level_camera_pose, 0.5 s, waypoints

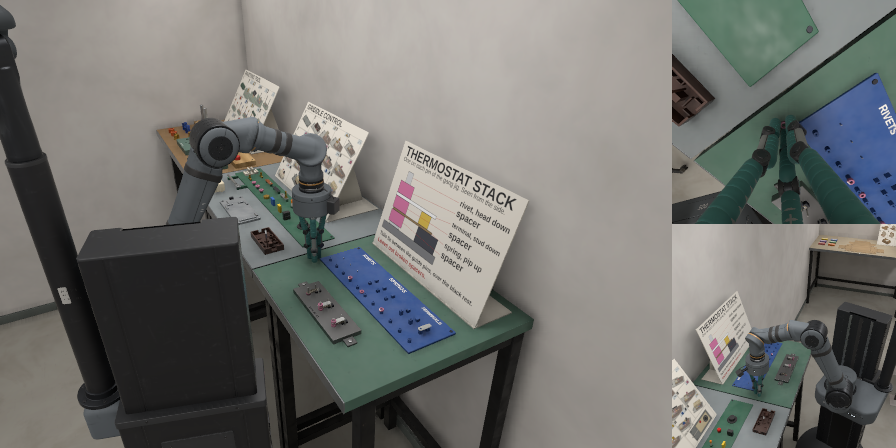R -67 700 1111, 0 100 0, 83 0 56, 10. Base. Camera 713, -1 48 88, 100 1 0
R483675528500600500583500556010 B500500500

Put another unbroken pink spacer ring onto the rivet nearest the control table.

R483665521496600498572504569000
